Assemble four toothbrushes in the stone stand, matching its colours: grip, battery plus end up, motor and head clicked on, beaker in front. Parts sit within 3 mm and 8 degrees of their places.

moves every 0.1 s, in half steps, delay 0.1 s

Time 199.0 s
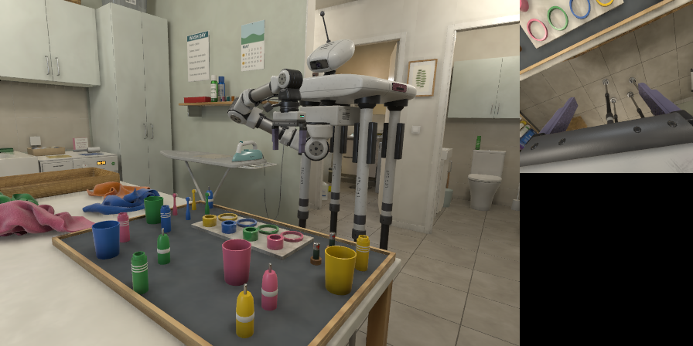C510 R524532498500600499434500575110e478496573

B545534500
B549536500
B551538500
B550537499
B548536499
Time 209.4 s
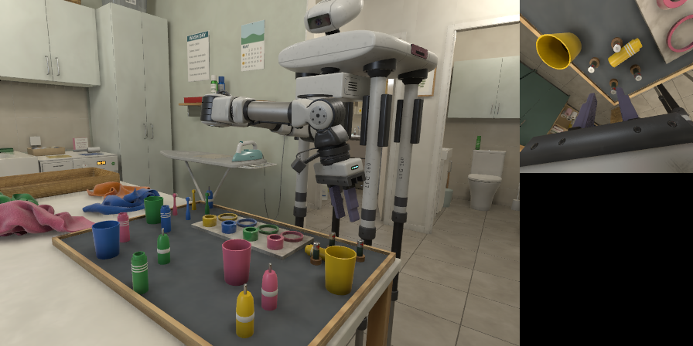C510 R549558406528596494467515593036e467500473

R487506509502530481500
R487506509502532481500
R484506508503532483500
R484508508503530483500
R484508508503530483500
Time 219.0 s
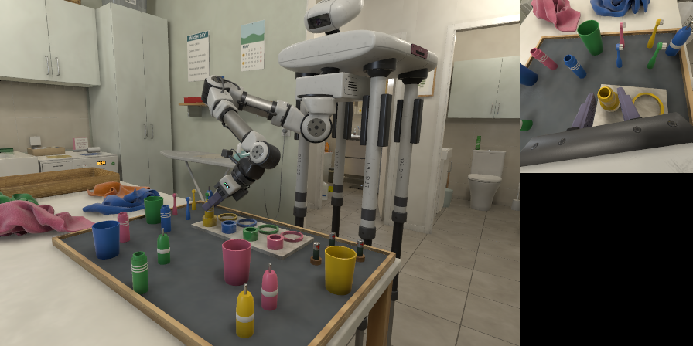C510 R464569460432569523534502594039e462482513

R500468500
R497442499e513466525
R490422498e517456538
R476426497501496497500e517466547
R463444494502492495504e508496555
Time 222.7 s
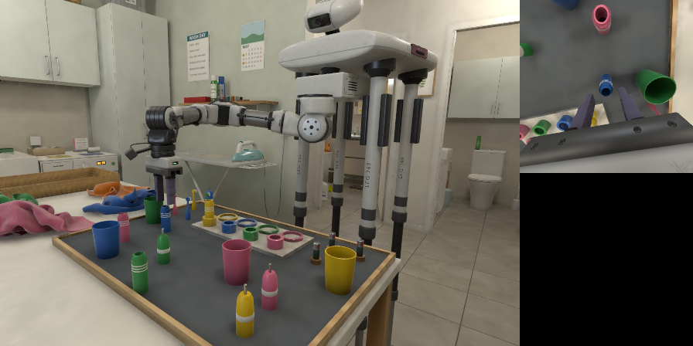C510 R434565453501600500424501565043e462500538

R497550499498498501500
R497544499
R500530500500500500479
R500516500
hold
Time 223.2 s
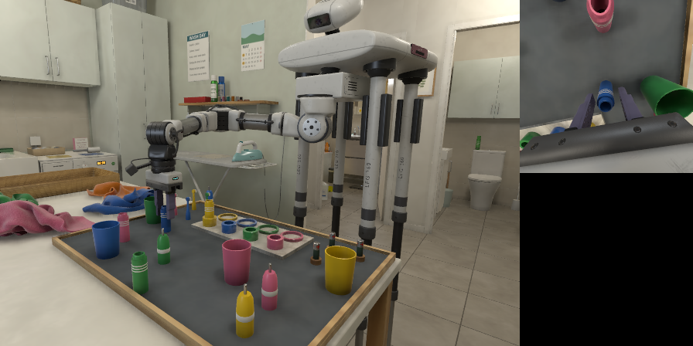C510 R434575453500600499423501564043e462505538

R500502500
hold
hold
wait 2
R502488499
R506476499
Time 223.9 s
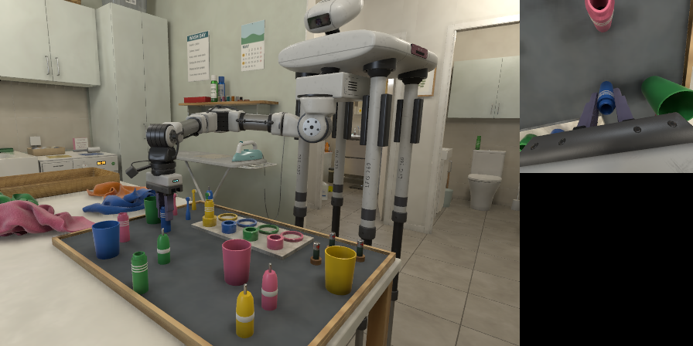C510 R434576453500600499423501564026e462505538

R526460498
R549452495
R571454493
R585462490
R591470490
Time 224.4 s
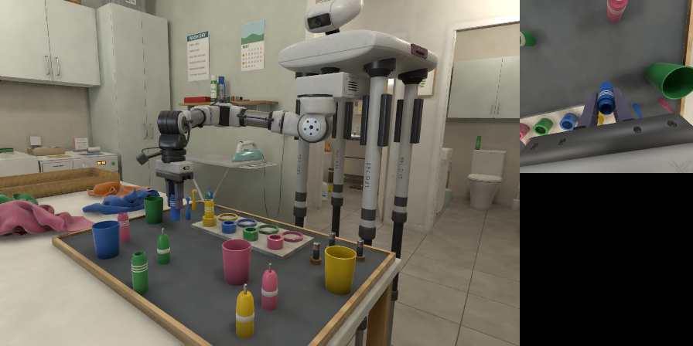C510 R446565451500600499423501564026e463498540

R592474491
R594480490
R593488489
R587502490
R572516492
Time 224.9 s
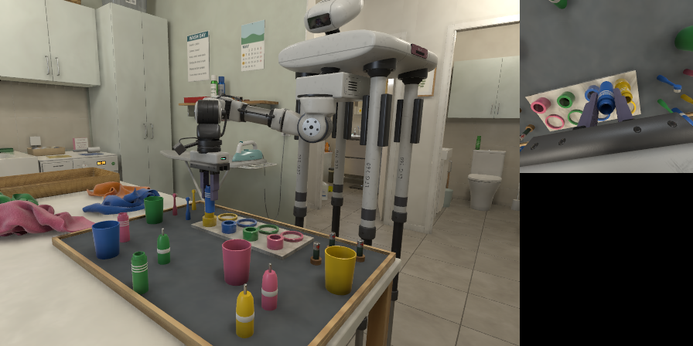C510 R471560448500600499423501564026e463494538

R545524495
R520524499
R506514499
hold
R500500500
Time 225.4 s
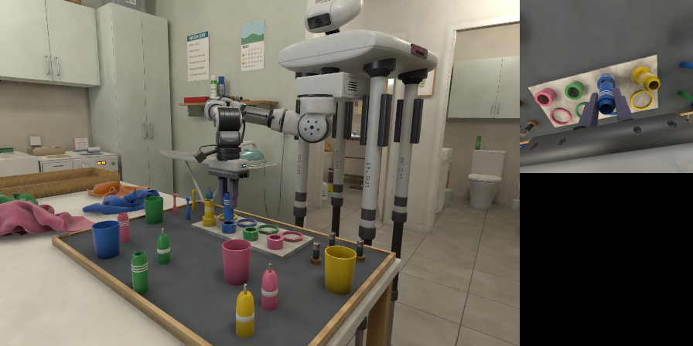C510 R480564447501600499423501564026e462495536

hold
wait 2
R500506500
R500514500
R500518500
R498522501
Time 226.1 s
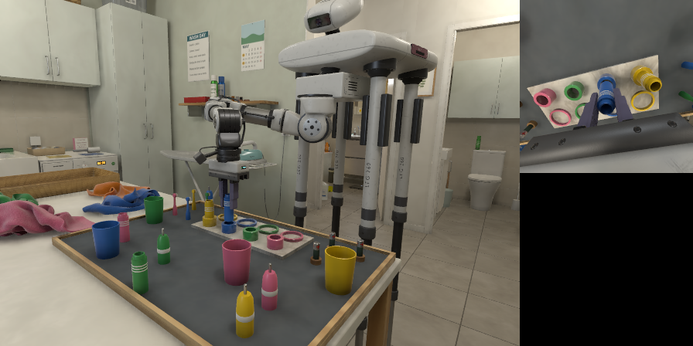C510 R480566447501600499423501564026e462497536

R498528501
R500530500
R500524500
R500514500501500502513
R500506500
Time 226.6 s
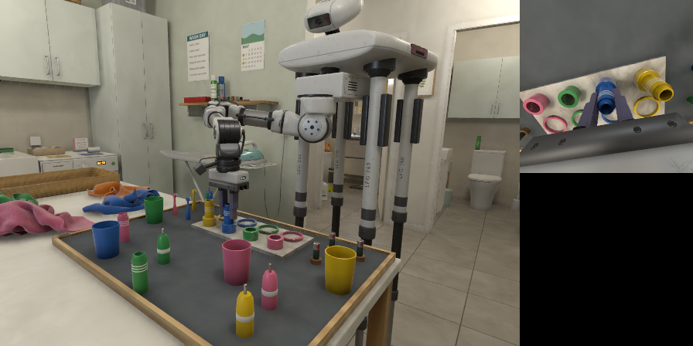C510 R480573448501600499423501564026e462500535

R500502500
hold
hold
hold
R500484500
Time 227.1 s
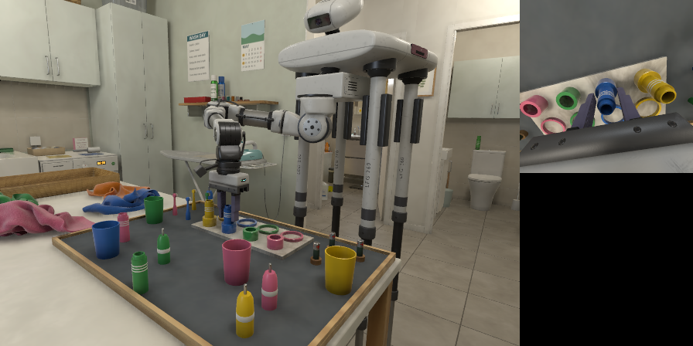C510 R480573448500600499423501564039e462500535

R500466500
R498438496
R495416487
R484416463499500498500
R470430437499500498504
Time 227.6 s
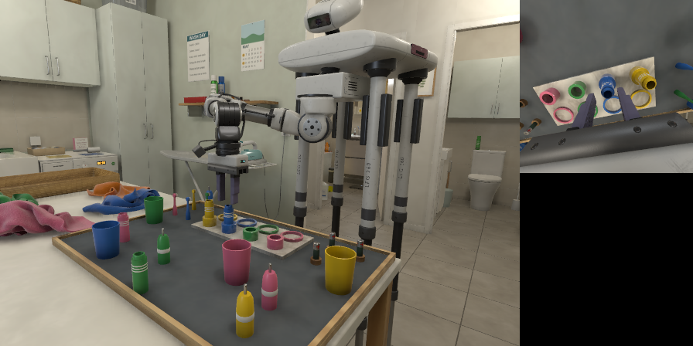C510 R478557444500600499423501564039e462492533

R462454416
R456474405
R453490403
R452500401
R452508401
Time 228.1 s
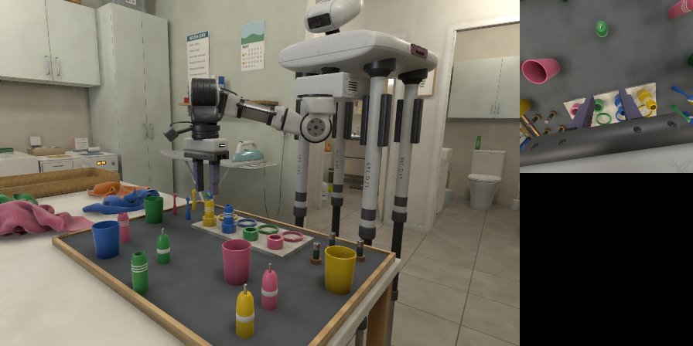C510 R466550419501600500423501564043e460490510

R452512401
R453516403498500501500
R453518403
R451524404
R451528404
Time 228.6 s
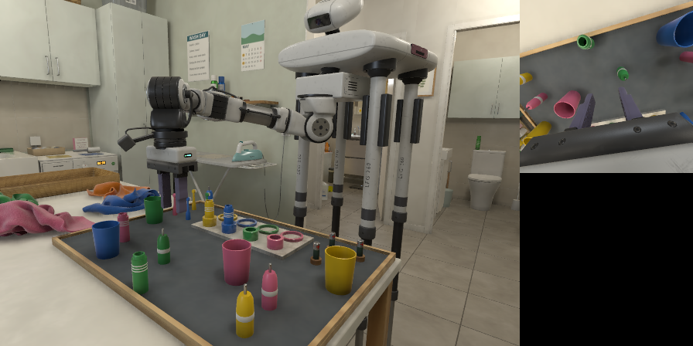C510 R453554393501600499423501564043e464496483

R456536410
R463542422
R474540448
R485534474
R492520493
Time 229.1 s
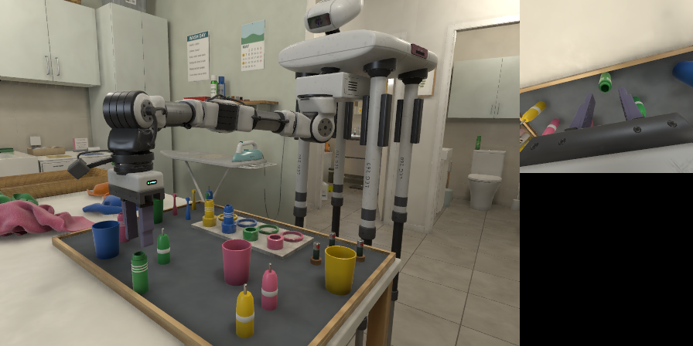C510 R444563376501600500423501564043e473503462

R497508499498500501500
hold
hold
R502510499
R504524498501502502500
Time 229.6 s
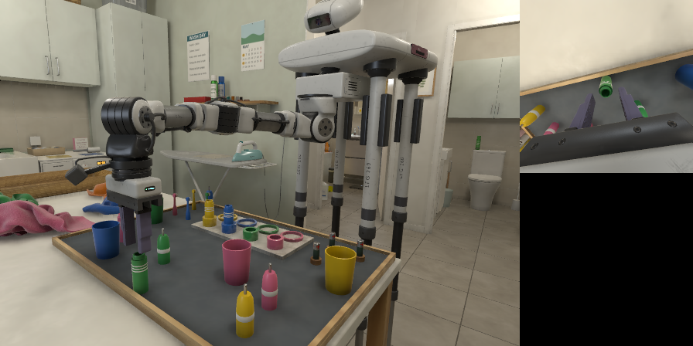C510 R444564376501600499423501564043e473504462

R503542501
R503552501
R500546500
R500530500500500500479
R500518500
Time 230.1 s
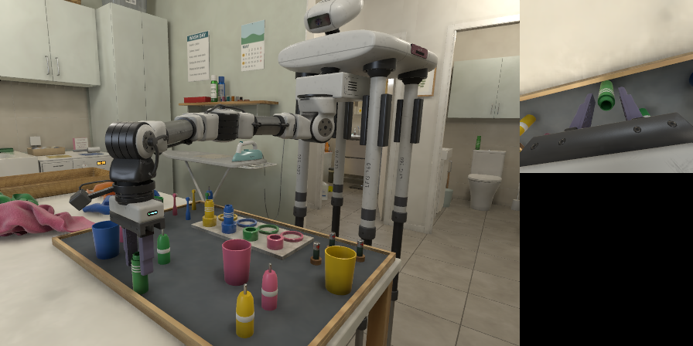C510 R445575376500600499424501565043e473509462

hold
hold
hold
R500500500
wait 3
R502488504
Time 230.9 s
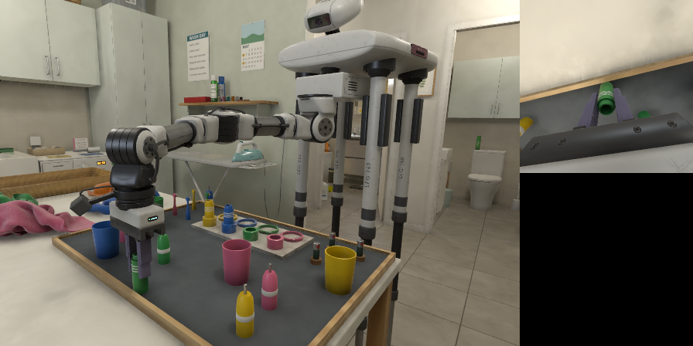C510 R445576376500600499424501565026e473510462

R507474510
R523462528
R542458552
R555460568
R563468576
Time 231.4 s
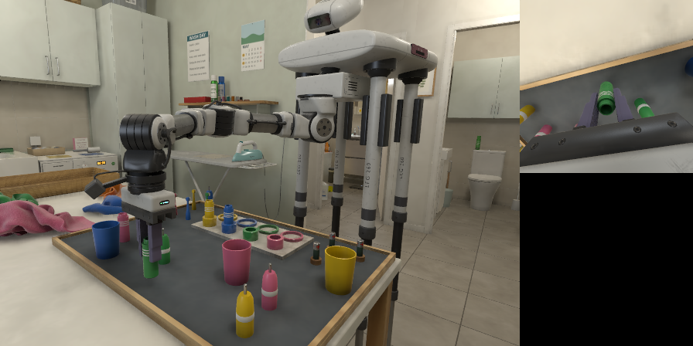C510 R451568384500600499424500565026e465503476

R567474578
R568478580
R569480582
R569482582
R568486580
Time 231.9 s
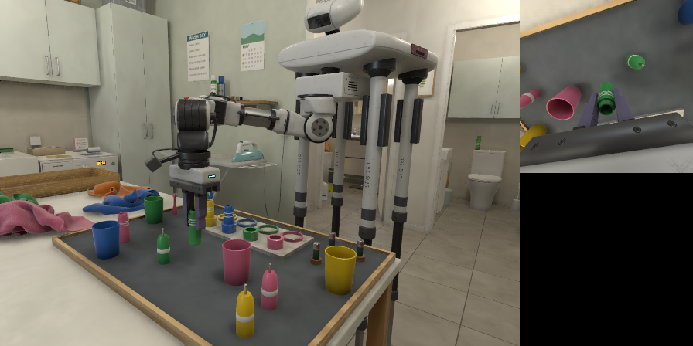C510 R470562405500600498424501565026e460496497

R568488580
R569492582
R569496582
R564506577
R557516568502498499500
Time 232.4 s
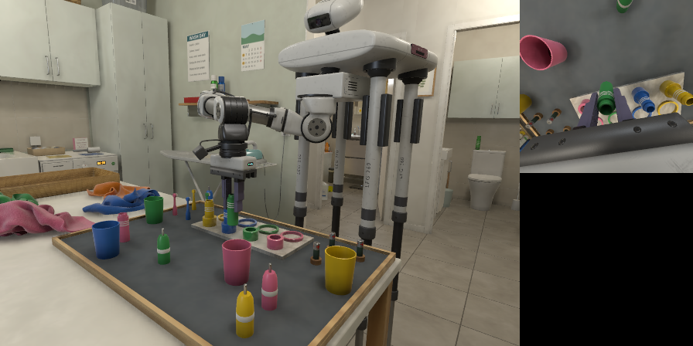C510 R488559427500600498424501565026e460493514

R539522545
R518524522
R506516508
hold
hold
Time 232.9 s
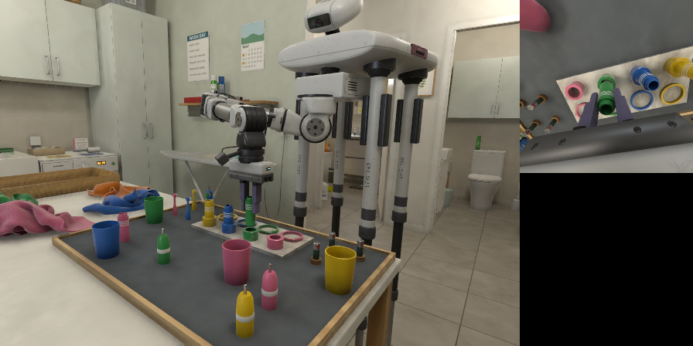C510 R495564435501600499423501564026e459494518

hold
R500508500
R500516500
R500520500
R500522500
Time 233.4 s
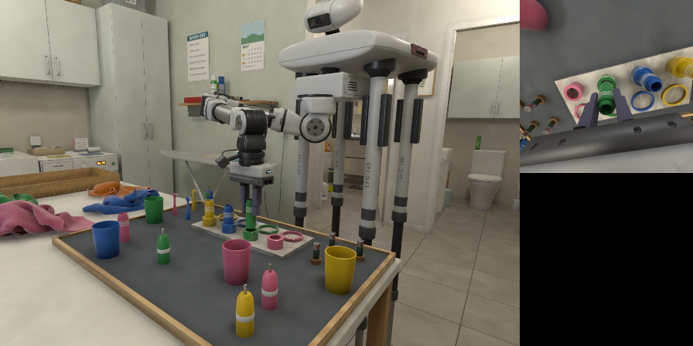C510 R495567435501600499423501564026e459495518

R500528500
R500532500
R498526501
R498516501500502500513
hold
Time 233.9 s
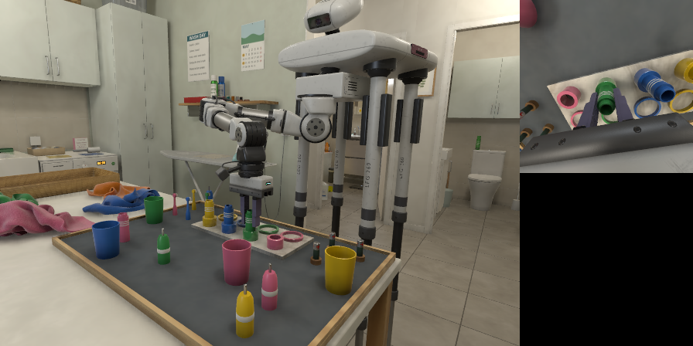C510 R495573435501600499424501564026e459498517

R500502500500500500500
hold
hold
hold
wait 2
R500486500
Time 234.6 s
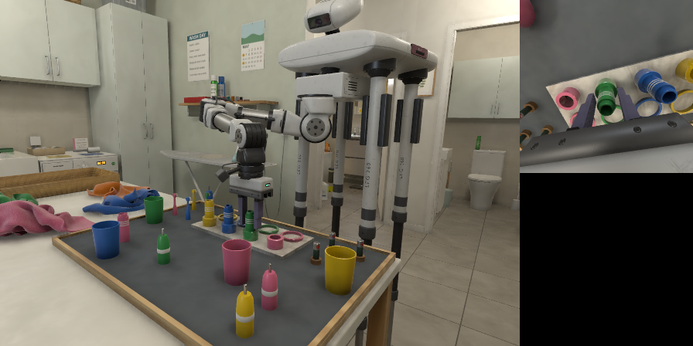C510 R495574435501600499424501564039e459499517

R500468500
R500444500
R497424499
R479420499
R457432499500502500504
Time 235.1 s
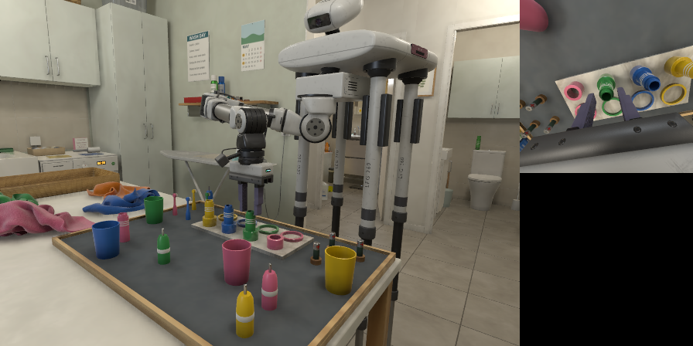C510 R494560435501600499424501564039e460491519

R428462499499506498500
R407490498500510500500
R398506498502510499500
R398510498500510500500
R397510501500510500500
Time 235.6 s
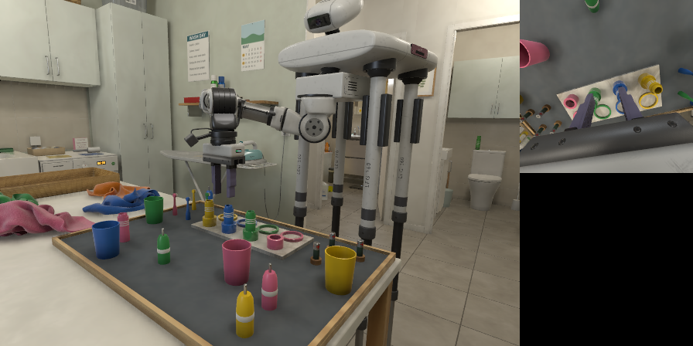C510 R472554435501600499428502570043e461492525

R397508501501510502500
R398508498501510502500
R397508496498508501500
R398508498498508501500
R399508500501510502500
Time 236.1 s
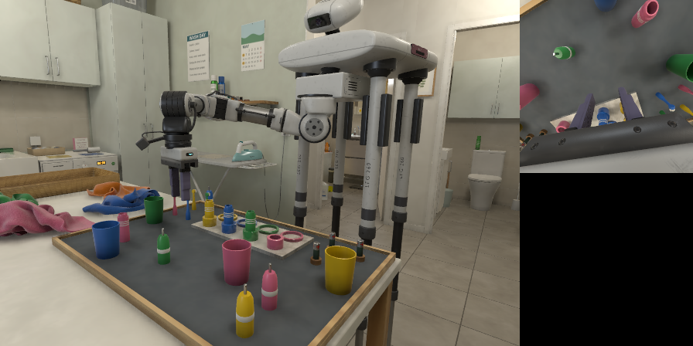C510 R444556435501600499435502576043e460495524

R398508498501510502500
R400510497499510503500
R404516497499508503500
R416520498500508500500
R445524497
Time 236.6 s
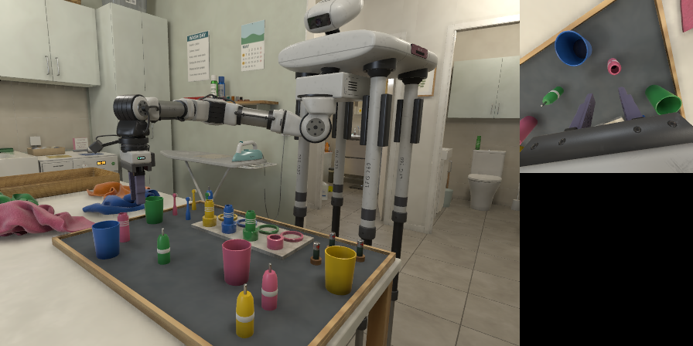C510 R417560435501600499441501581043e458500514

R474524497499502503500
R492516497
hold
R502500499
hold
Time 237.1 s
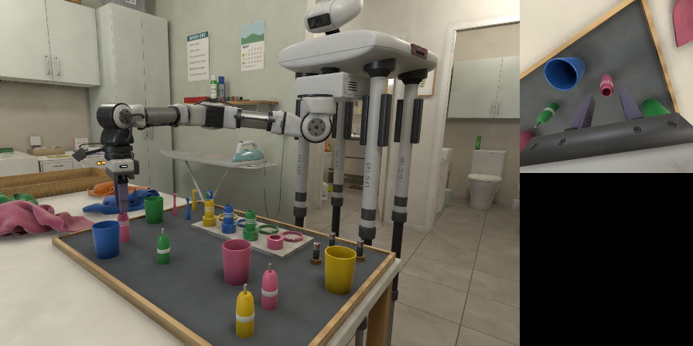C510 R412564434500600499443501582043e458502512

hold
hold
R500510500
R500524500
R500542500
R500552500
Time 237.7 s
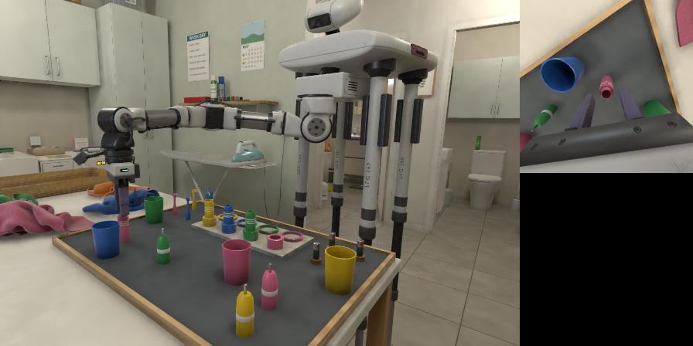C510 R412568434500600499443501582043e458504513

R498546501
R498532501500500500479
R500516500
R500506500
hold
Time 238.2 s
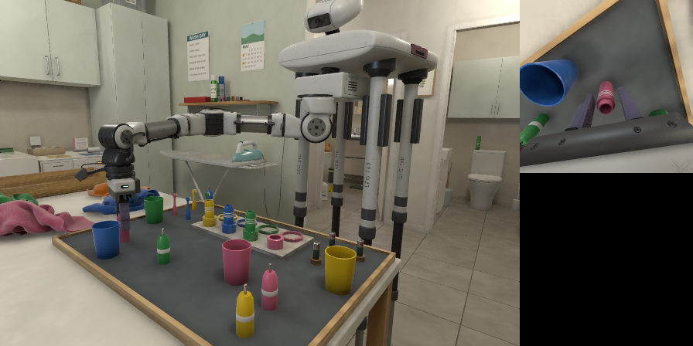C510 R412576435500600499443501582028e458508512

hold
hold
hold
R504488500
R513474498
R538464496
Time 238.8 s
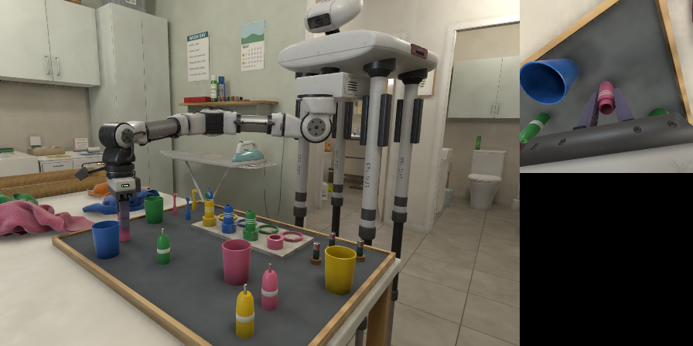C510 R413573434500600499443501582026e458506513

R566462493
R587466490502496499500
R597472489502492499500
R602478489500490500500
R602482489499488498500
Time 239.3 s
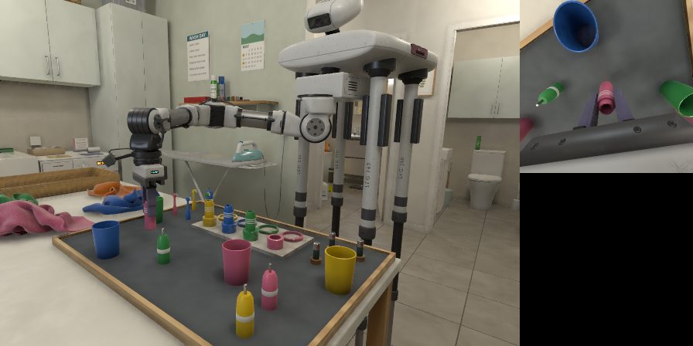C510 R436565432499600499439500579026e459500519

R602484489501490497500
R604486488501490497500
R605488485499490498500
R603488486500492500500
R602488489500492500500
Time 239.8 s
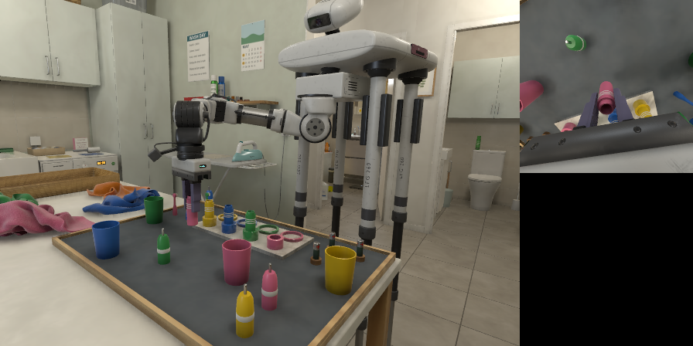C510 R464561428500600499432501573026e459496518

R602488489499492498500
R604490488499490498500
R604492488502490499500
R605496487502488499500
R604500488499488498500
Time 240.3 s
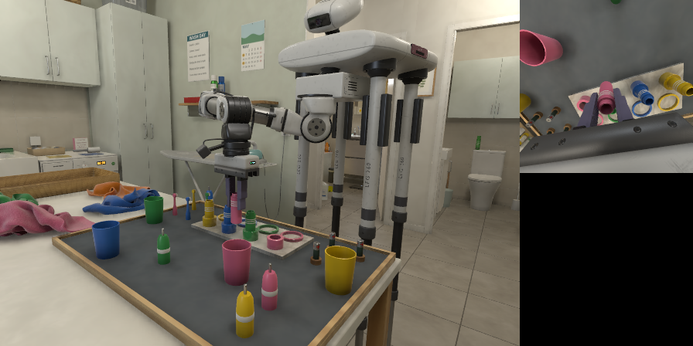C510 R492559425501600500425501567026e460493509

R596510490
R582518490
R556524492500500500500
R529526496
R509516500
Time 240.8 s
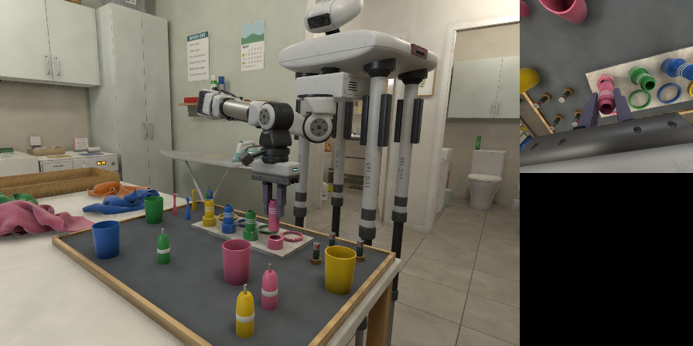C510 R511564422501600499423501564026e460493498

hold
hold
hold
R500508500
R498514501501500502500
R498518501
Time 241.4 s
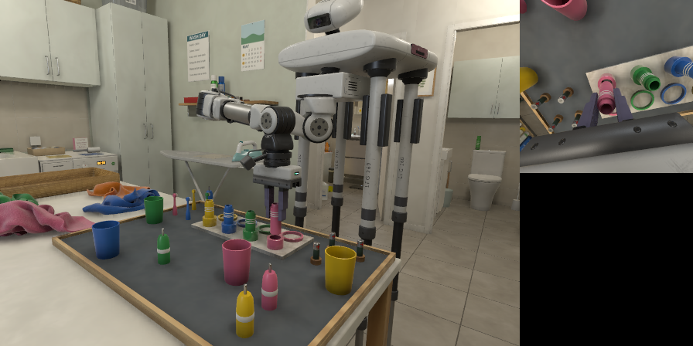C510 R511565423501600499423501564026e460494497

R500520500
R500528500
R500532500
R500524500
R500514500500500500512
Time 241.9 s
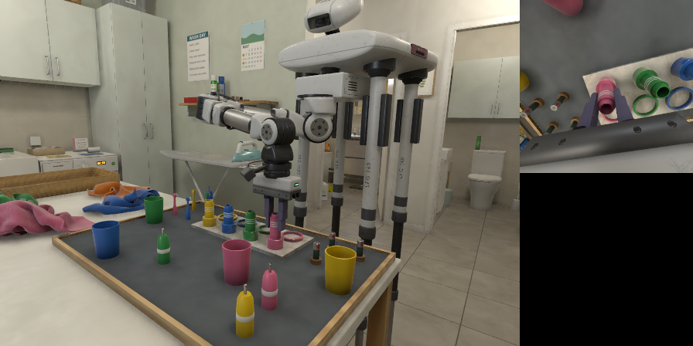C510 R511572423500600499423501564026e460498496

R500506500
hold
hold
hold
hold
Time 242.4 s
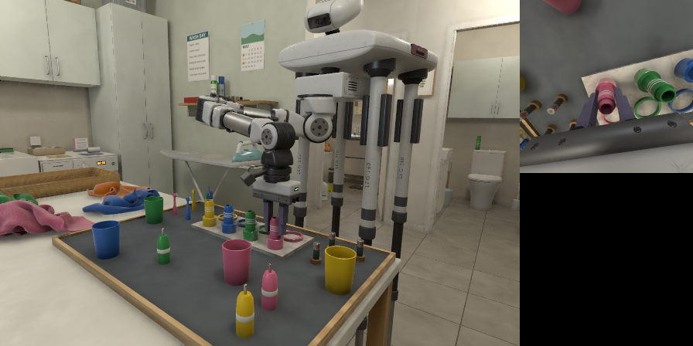C510 R511573423500600499423501564038e460498496

hold
hold
R500488500
R500472500e503490501
R500446500e503480505
R504428498
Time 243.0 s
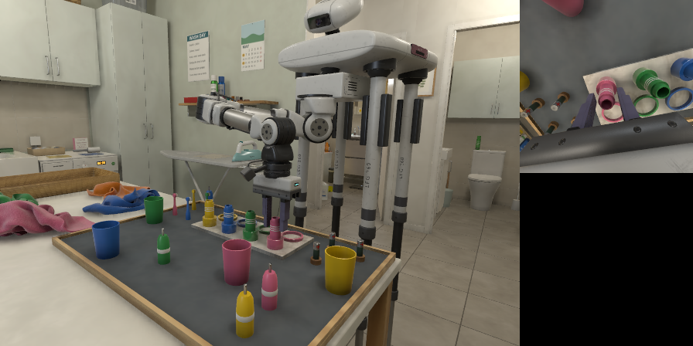C510 R511567422500600499423501564038e460496497

R515428490
R531442477502500499492
R552474460
R569504449500500500500
R577522443
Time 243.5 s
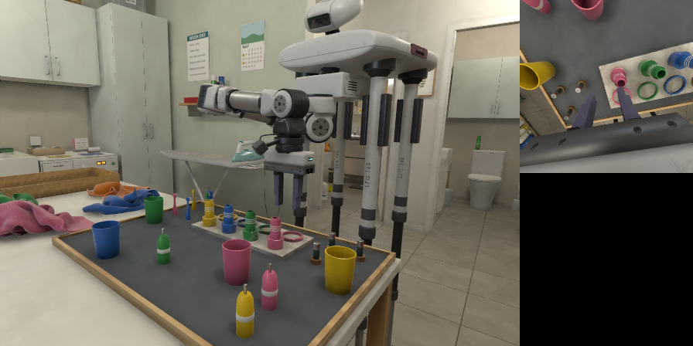C510 R521556415500600500423500564034e464490485

R577528443
R577528443
R577528443
R570532449497500499500
R559536457
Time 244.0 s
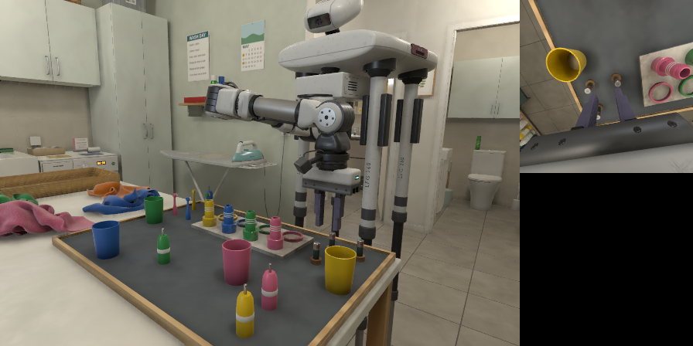C510 R541564399501600500423501564030e475494461

R537534472
R518528486
R504514495
R500504500
R500500500
